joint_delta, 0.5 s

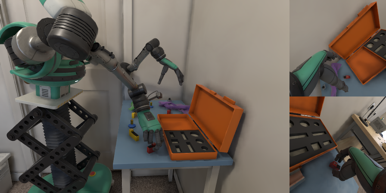R joints -65 147 45 106 62 -75 134, 509 -213 794, -1 -1 -100, 60 -80 0, 29, tips 15 26 124, 23 69 125, 6 71 125, -10 40 65, -21 39 59. L joints 63 22 -38 100 28 -99 40, 588 98 977, 0 0 -100, -100 0 0, 96, tips 15 12 123, 21 -106 124, 4 -106 125, -13 -107 122, -28 -104 102. Torso joints 223. Base. Camera 509 -767 1175, -6 95 -31, 100 8 3

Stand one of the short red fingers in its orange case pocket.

R486501503493489501504502t500500501i500500500m500497501r500500501l500500500 L499500500500500501500500
